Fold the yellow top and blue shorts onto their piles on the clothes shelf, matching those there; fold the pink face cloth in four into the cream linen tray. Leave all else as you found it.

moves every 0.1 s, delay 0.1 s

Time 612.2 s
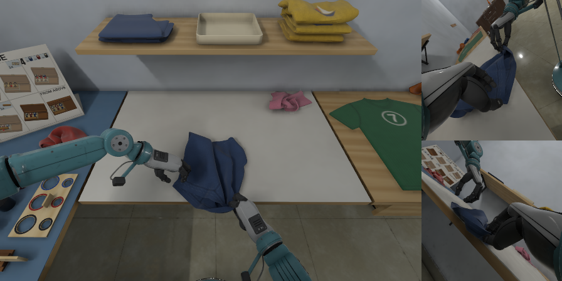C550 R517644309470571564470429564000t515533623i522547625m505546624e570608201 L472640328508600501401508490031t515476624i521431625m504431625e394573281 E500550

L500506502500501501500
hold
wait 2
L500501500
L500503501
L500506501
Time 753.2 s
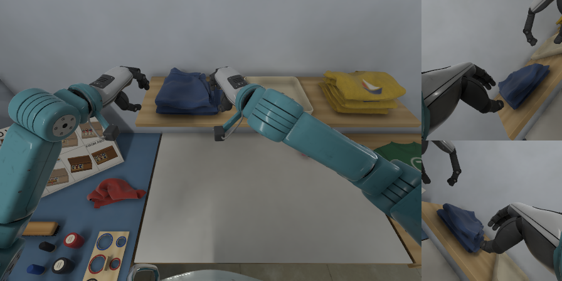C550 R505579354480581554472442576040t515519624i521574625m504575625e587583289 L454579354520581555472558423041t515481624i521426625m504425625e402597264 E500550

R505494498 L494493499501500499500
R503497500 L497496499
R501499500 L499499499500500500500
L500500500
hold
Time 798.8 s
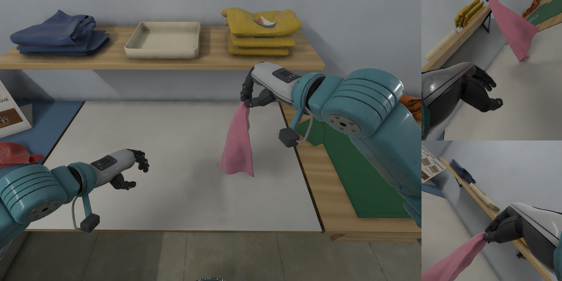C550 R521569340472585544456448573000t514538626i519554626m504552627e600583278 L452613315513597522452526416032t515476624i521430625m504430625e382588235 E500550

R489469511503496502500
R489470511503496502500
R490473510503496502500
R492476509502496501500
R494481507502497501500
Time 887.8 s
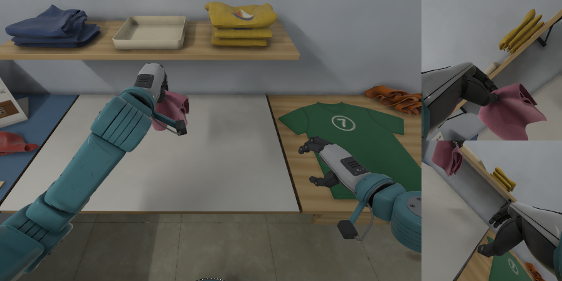C550 R562605318487587548477450583059t515510624i521584625m504584625e634542247 L468575356500577564499564423004t513464625i520446625m505445627e418597275 E500550

L478485505501499500500
L480486505e485490503
L483488505
L485490504
L489492503
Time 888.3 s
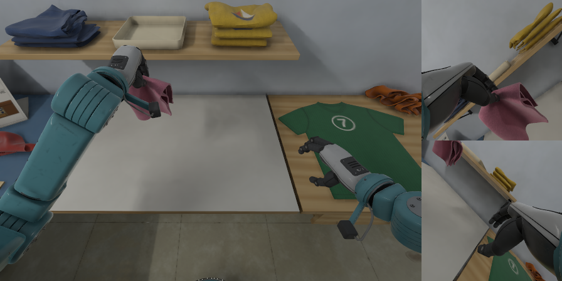C550 R562605318487587548477450583059t515510624i521584625m504584625e634542247 L458568359500576565500565424004t513464625i520446625m505445627e410592277 E500550

L492494502
L495497501
hold
hold
hold
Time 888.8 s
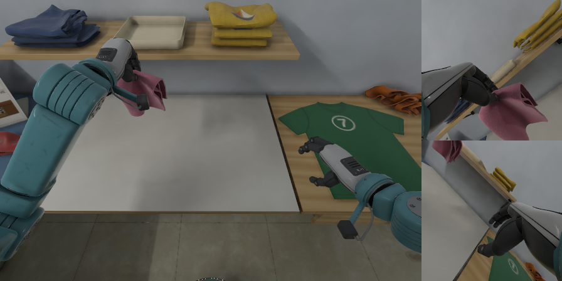C550 R562604318487587548477450583059t515510624i521584625m504584625e634542247 L454565360500576565500565424004t513464625i520446625m505445627e408590277 E500550

hold
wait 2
R500497500e500499498 L500496500e504499500
R500491499e500496495 L500491500e509496498
R500485499e500490494 L500485499e511491496
R500480499e500485494 L500479499e511486496
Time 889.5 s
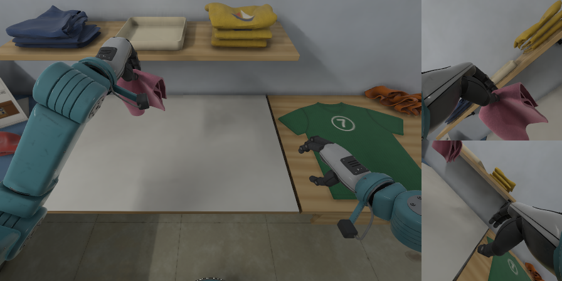C550 R562604318487587548477450583059t515510624i521584625m504584625e634543246 L454564360500576564500564424004t513464625i520446625m505445627e409591277 E500550

R500475500e500482493 L500475500e511482498
R501473500e500480493 L500473500e510480499
R501476500e500480495 L500476500e508480498
R500478500e500481497 L500478500e506481497
R500479500e499482498 L500479500e506481497
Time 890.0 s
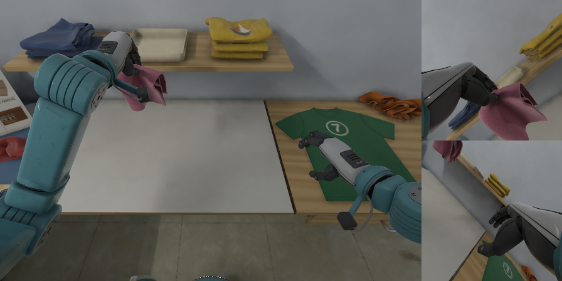C550 R563603321487587548477450583059t515510624i521584625m504584625e634545246 L454563363500576565500565424004t513464625i520446625m505445627e414593279 E500550

R500478500e500481498 L500478500e506480497
R500478500e499480498 L500478500e505480497
R500480500e499481499 L500480500e504480497
R500480500e499481499 L500480500e505481497
R500479500e500481498 L500479500e505481497
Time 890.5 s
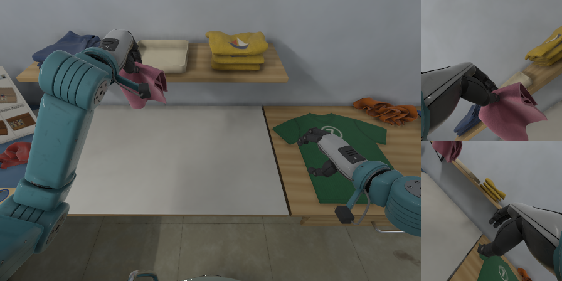C550 R563603324487587548477450584059t515510624i521584625m504584625e634546247 L454563365500576565500565424004t513464625i520446625m505445627e417594280 E500550

R500479500e500481498 L500479500e505480498
R500480500e499482499 L500480500e505481498
R500481500e499482499 L500481500e505482497
R500481500e499482499 L500481500e505481497
R500480500e499482499 L500480500e505481497
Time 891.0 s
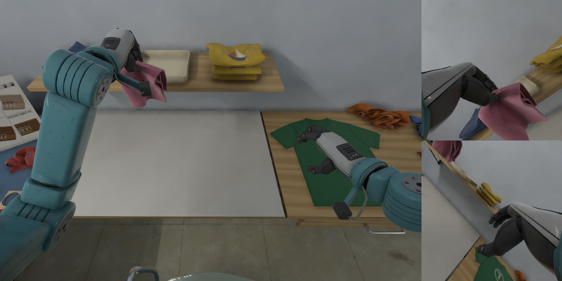C550 R563603325487587548477450583059t515510624i521584625m504584625e634547248 L454563367500576565500565424004t513464625i520446625m505445627e420594280 E500550

R500480500e500482498 L500480500e507481498
R500482500e499483499 L500482500e507483497
R500486500e499486500 L500487501e507485494
R500492500 L500493501e507492495
R500498500
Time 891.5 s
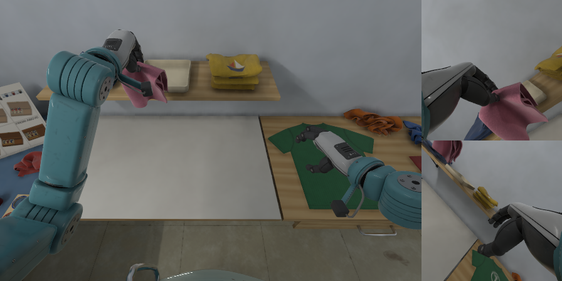C550 R562604327487587548477450583059t515510624i521584625m504584625e634549248 L454564369500576565500565424004t513464625i520446625m505445627e423596280 E500550

hold
hold
hold
hold
hold
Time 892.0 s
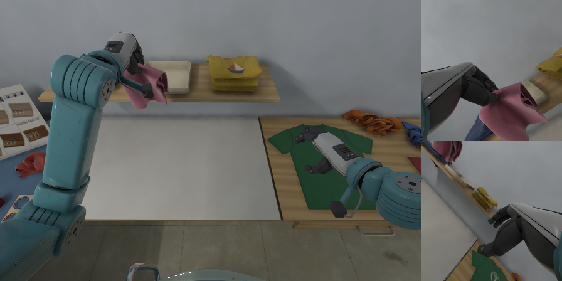C550 R562605327487587548477450583059t515510624i521584625m504584625e634549248 L454565369500576565500565424004t513464625i520446625m505445627e424597279 E500550

hold
hold
hold
hold
hold
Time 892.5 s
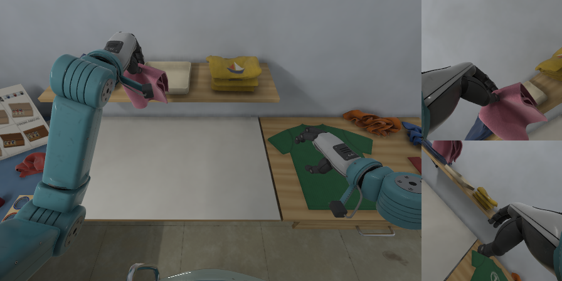C550 R562605327487587548477450583059t515510624i521584625m504584625e634549248 L454565369500576565500565424004t513464625i520446625m505445627e424597279 E500550

hold
hold
hold
hold
hold
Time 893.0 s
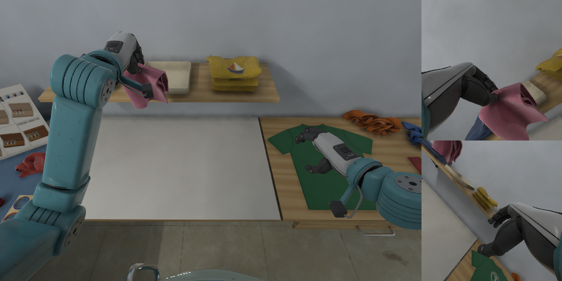C550 R562605327487587548477450583059t515510624i521584625m504584625e634549248 L454565369500576565500565424004t513464625i520446625m505445627e424597279 E500550

hold
hold
hold
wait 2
B502500500
B510500500
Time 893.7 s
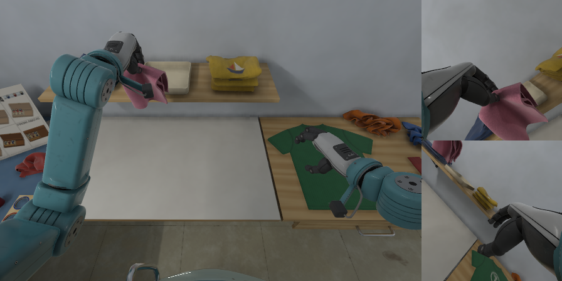C550 R562605327487587548477450583059t515510624i521584625m504584625e634549248 L454565369500576565500565424004t513464625i520446625m505445627e424597279 E500550

B525500500
B540500501
B550500501
B553500501
B550500501
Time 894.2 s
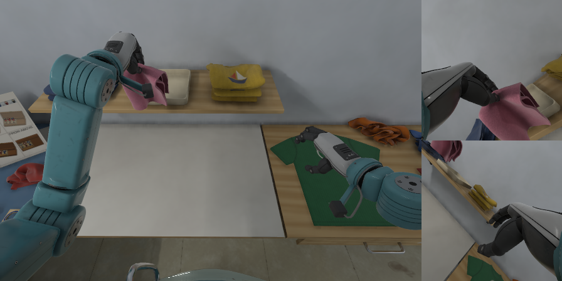C550 R562605327487587548477450584059t515510624i521584625m504584625e634549245 L454565369500576564500564424004t513464625i520446625m505445627e424597276 E500550

B540500501
B526500500
B511500500
hold
hold
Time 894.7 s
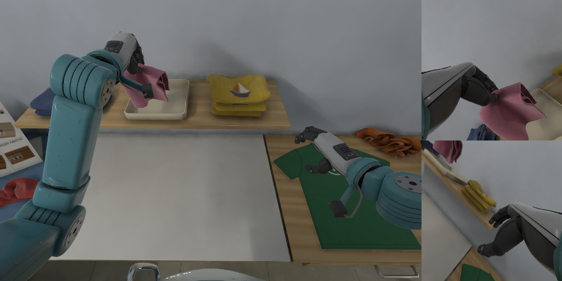C550 R562605326487587548477450584059t515510624i521584625m504584625e634549247 L454565369500577564500564423004t513464625i520446625m505445627e424597278 E500550

hold
hold
hold
hold
hold
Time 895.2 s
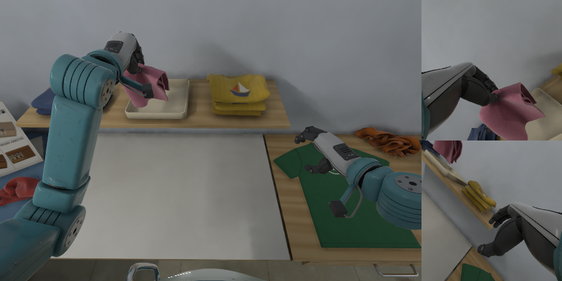C550 R562605327487587548477450584059t515510624i521584625m504584625e634549248 L454565369500576565500565424004t513464625i520446625m505445627e424597279 E500550

hold
hold
hold
hold
hold
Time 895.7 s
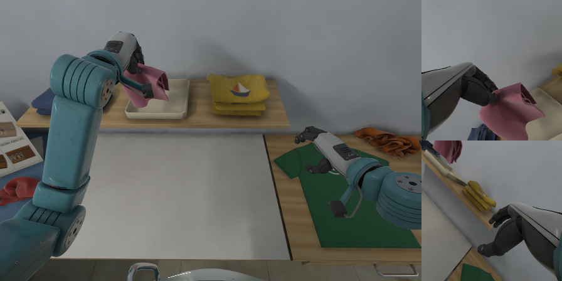C550 R562605327487587548477450583059t515510624i521584625m504584625e634549248 L454565369500576565500565424004t513464625i520446625m505445627e424597279 E500550

hold
hold
hold
hold
hold
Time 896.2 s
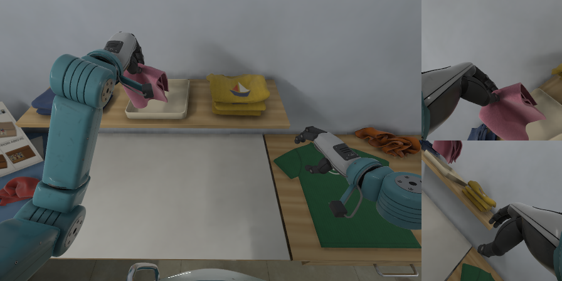C550 R562605327487587548477450583059t515510624i521584625m504584625e634549248 L454565369500576565500565424004t513464625i520446625m505445627e424597279 E500550

hold
hold
hold
hold
hold
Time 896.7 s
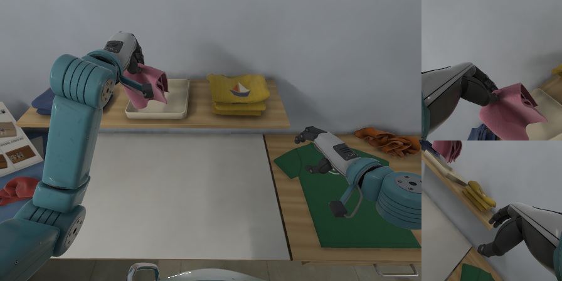C550 R562605327487587548477450583059t515510624i521584625m504584625e634549248 L454565369500576565500565424004t513464625i520446625m505445627e424597279 E500550

hold
hold
hold
hold
hold
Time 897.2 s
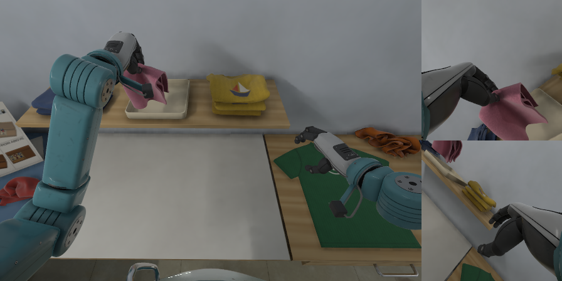C550 R562605327487587548477450583059t515510624i521584625m504584625e634549248 L454565369500576565500565424004t513464625i520446625m505445627e424597279 E500550

hold
hold
hold
hold
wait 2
L500500502
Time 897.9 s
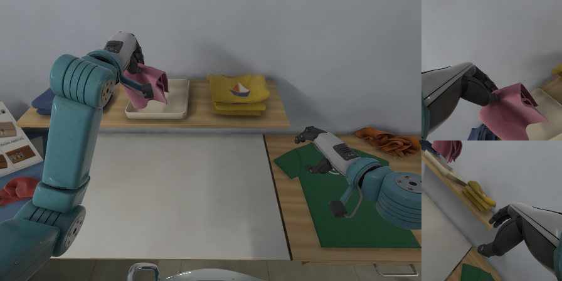C550 R562605327487587548477450583059t515510624i521584625m504584625e634549248 L454565369500576565500565424004t513464625i520446625m505445627e424597279 E500550

L500500505
L501500507
L501500508
L500500509
L500499511
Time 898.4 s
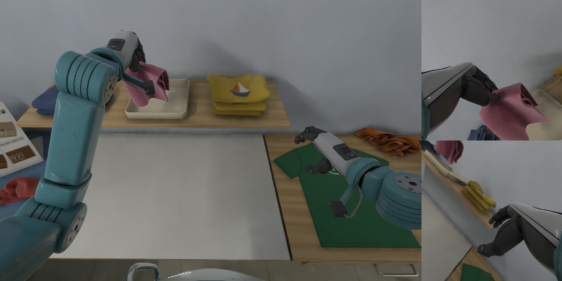C550 R562605327487587548477450583059t515510624i521584625m504584625e634549248 L454565371500576565500565424004t513464625i520446625m505445627e425596280 E500550

L501499513501501500500
L501500514
L501500516
L501500517
L501500518
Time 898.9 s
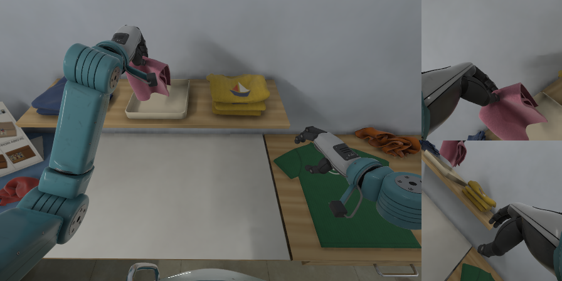C550 R562605327487587548477450583059t515510624i521584625m504584625e634549248 L455565379500576565499565424004t513464625i520446625m505445627e426594284 E500550

L500500518501501500500
L500500518
L500499518e496490509
L501500518e495489509
L500501519501500499500e495489508
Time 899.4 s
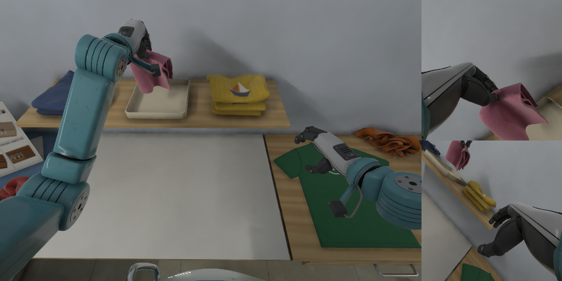C550 R562605327487587548477450583059t515510624i521584625m504584625e634549248 L455565389501576565499565424004t513464625i520446625m505445627e426589288 E500550

L500502520502501499500e499490507
L500503520e502492507
L501505519502500500500
L501507518
L501507515502500500500
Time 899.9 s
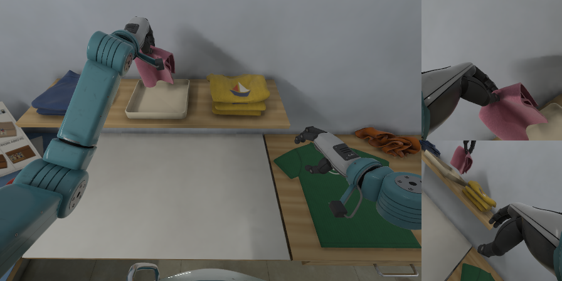C550 R562605327487587548477450583059t515510624i521584625m504584625e634549248 L455567398502575567499567425004t513464625i520446625m505445627e426584292 E500550

L500508511502500500500e497496502
L500512508503500500500e493499499
L499516506504500500500e496503497
L500519504504500500500
L500520503503500500500
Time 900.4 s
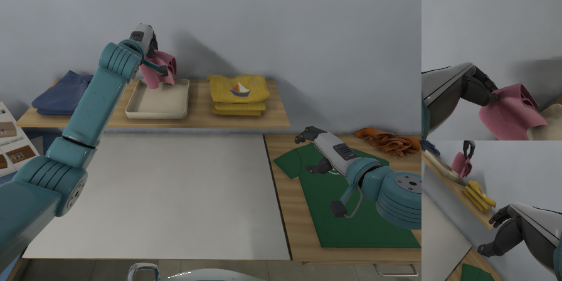C550 R563605327487587548477450583059t515510624i521584625m504584625e634549248 L455573405501571570499570429003t513464625i520446625m505445627e426584293 E500550

L500519499503500500500
L500518494504500500500
L500515490504500500500
L500514488504500500500
L500512488
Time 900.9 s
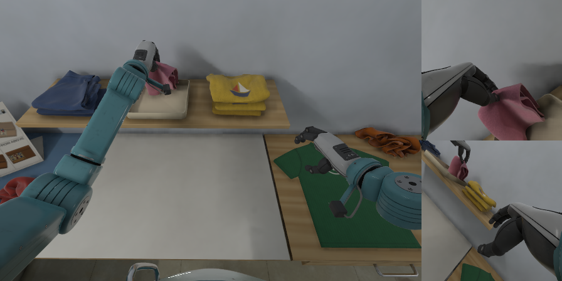C550 R562605327487587548477450583059t515510624i521584625m504584625e634549248 L455582402502567574499574433003t513464625i520446625m505445627e427590287 E500550

L500511489500500500500
L500508490
L500508490499500500500
L500507491
L500505493
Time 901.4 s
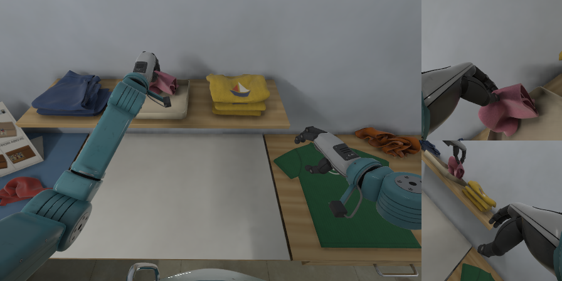C550 R562605327487587548477450583059t515510624i521584625m504584625e634549248 L455587397502566575499575434003t513464625i520446625m505445627e427596282 E500550

L500503494
L500502495499500500500
L500502497
L500501499500500500500
hold
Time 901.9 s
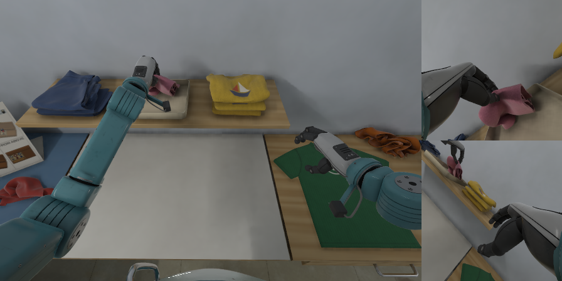C550 R562605327487587548477450583059t515510624i521584625m504584625e634549248 L455589394502567574499574433003t513464625i520446625m505445627e426597279 E500550

hold
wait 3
L500500498
L500500496
L500500493
L500500492
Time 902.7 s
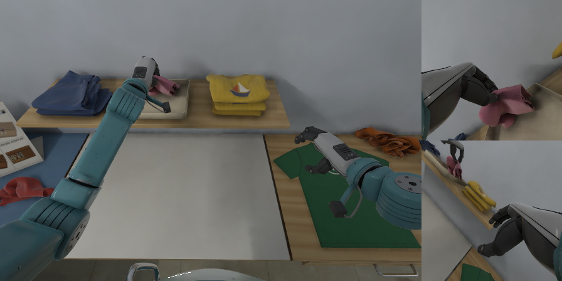C550 R562605327487587548477450583059t515510624i521584625m504584625e634549248 L455589393502567574499574433003t513464625i520446625m505445627e426598278 E500550

L500501490
L499500490
L499500490
L500501490499500500500
L500501490
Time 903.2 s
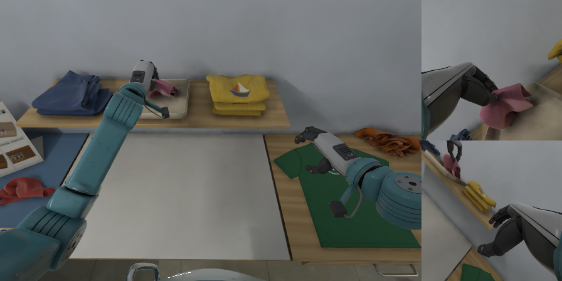C550 R562605327487587548477450583059t515510624i521584625m504584625e634549248 L455589388502567574499574433003t513464625i520446625m505445627e424600275 E500550

L500502490499500500500
L500503490498500500500
L500502491
L500503493499500500500
L500502495
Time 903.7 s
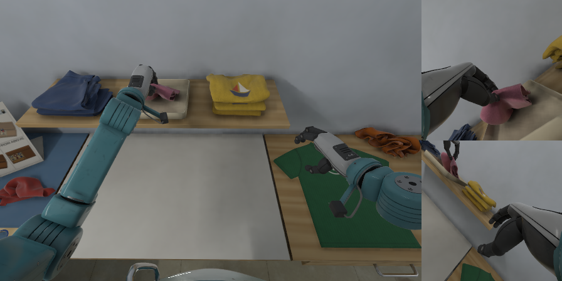C550 R562605327487587548477450583059t515510624i521584625m504584625e634549248 L455590383502569573499573431003t513464625i520446625m505445627e423602272 E500550

L500501498
hold
L500500500
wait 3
L500501499499500500500
L500502498
L500504496
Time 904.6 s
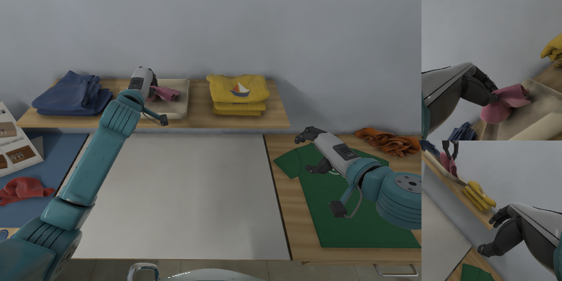C550 R562605327487587548477450583059t515510624i521584625m504584625e634549248 L455591382502570572499572430003t513464625i520446625m505445627e422603271 E500550

L500506495499500500500
L500507495
L500507495498499500500
L500507495
L500507496498500500500e495500498
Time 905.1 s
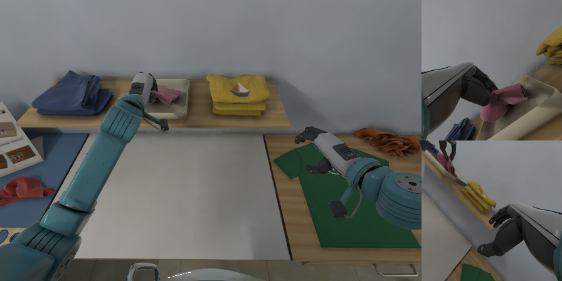C550 R562605327487587548477450583059t515510624i521584625m504584625e634549248 L455594379501571570499570429003t513464625i520446625m505445627e422604268 E500550

L500507497497500500500
L500506498497500501500
L500506499497500500500
L500506499496500500500
L500506499496500500500
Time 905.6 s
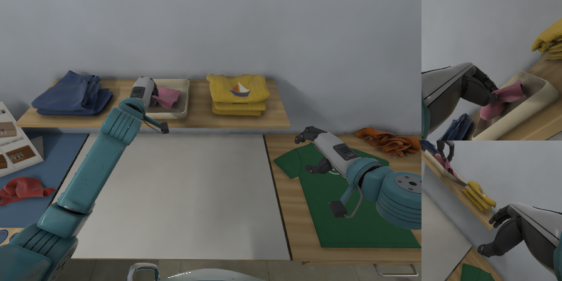C550 R562605327487587548477450583059t515510624i521584625m504584625e634549248 L455597378501575567499567425003t513464625i520446625m505445627e421604268 E500550

L500506499497500500500
L500505500497500500500
L500504500497500500500
L500502500498500500500
L500502500498500500500
